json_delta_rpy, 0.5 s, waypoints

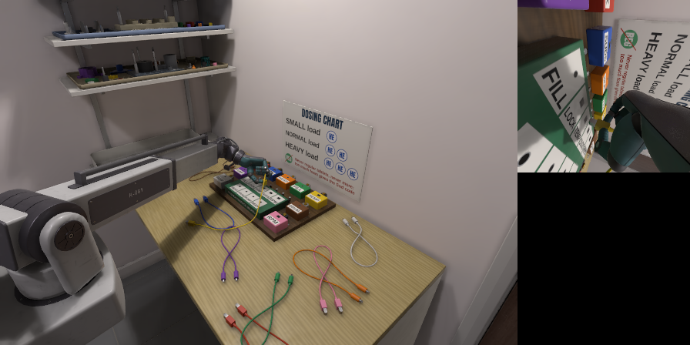R 759 100 85, -23 -81 -54, 96 -27 -1, 0, tips 17 38 104, 19 60 104, 7 32 70, -8 28 65, -17 30 56. Base. Camera 63 -604 693, 60 63 -49, 72 -70 -3

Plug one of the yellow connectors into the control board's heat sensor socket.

{"arm": {"position": {"x": -0.4, "y": 5.4, "z": -11.8}, "rotation": {"roll": 0.0, "pitch": 0.0, "yaw": 0.2}, "thumb": {"thumb_x": 6.2, "thumb_y": 30.0, "thumb_z": -28.0}, "index": {"index_x": 8.0, "index_y": -27.7, "index_z": -27.1}, "middle": {"middle_x": 0.0, "middle_y": -0.3, "middle_z": 0.3}, "ring": {"ring_x": -0.2, "ring_y": 0.1, "ring_z": -0.8}, "little": {"little_x": 0.5, "little_y": 0.1, "little_z": 1.0}}, "base": {"forward": 0.1, "left": 0.0, "turn_left": 0.0}}
